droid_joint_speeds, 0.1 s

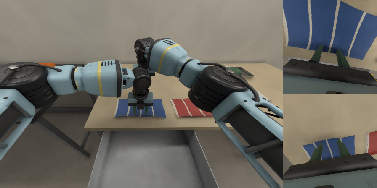R joints 121 -6 -82 35 -94 96 40, 650 -13 947, 0 1 -100, 1 -100 -1, 47. L joints 124 11 -101 87 96 -80 75, 507 4 877, 0 0 -100, -1 -100 0, 44. Torso joints 380. Base. Head 0 43. Camera 207 0 1287, 73 0 -68, 0 -100 0

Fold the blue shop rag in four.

[0.02, -0.22, -0.01, -0.43, -0.01, -0.03, -0.21, 0.57, -0.07, -0.02, -0.04, -0.02, -0.07, 0.05, 0.01, 0.60, 0.000, 0.000, 0.000, 0.00, 0.00, 0.00]
